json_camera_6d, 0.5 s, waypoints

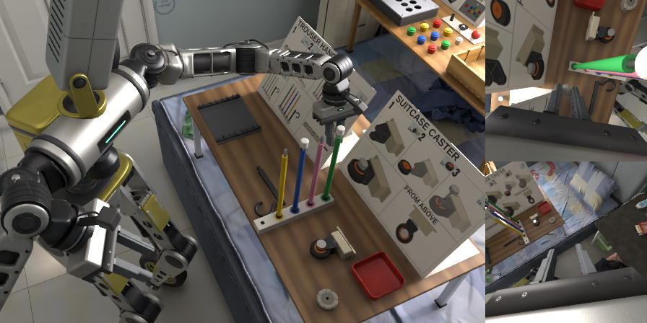R -159 162 777, 64 47 61, 7 75 -65, 38. L 249 -60 1303, 9 80 59, -92 29 -26, 19. Base. Camera 1455, 0 -65 -76
{"right": {"position": [-0.159, 0.162, 0.777], "rotation": [0.766, -0.458, -0.451, 0.065, 0.753, -0.655], "gripper": 0.038}, "left": {"position": [0.249, -0.060, 1.303], "rotation": [0.380, 0.521, -0.764, -0.921, 0.290, -0.260], "gripper": 0.019}, "base": [0.000, 0.000, 0.000]}

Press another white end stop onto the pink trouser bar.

{"right": {"position": [-0.159, 0.162, 0.777], "rotation": [0.766, -0.458, -0.451, 0.065, 0.753, -0.654], "gripper": 0.038}, "left": {"position": [0.209, -0.128, 1.188], "rotation": [0.239, 0.563, -0.791, -0.969, 0.185, -0.162], "gripper": 0.000}, "base": [0.000, 0.000, 0.000]}
